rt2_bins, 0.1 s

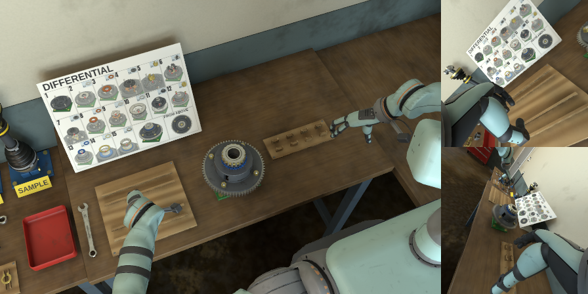R 378 -159 216, 0 0 -100, 58 82 0, 81, tips 13 -8 104, 18 86 105, 4 86 105. L 429 419 120, 2 -2 -100, -98 -21 -1, 18, tips 14 -17 91, 14 -58 92, 5 -37 62. Base. Camera -74 382 1180, 49 -18 -85, -37 -93 -1

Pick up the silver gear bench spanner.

0 128 128 128 128 128 128 2 128 128 128 128 128 128 128 128 128 133 141 121 127 127 153 211 128 126 128 128 128 128 128 128 128 128 128 128
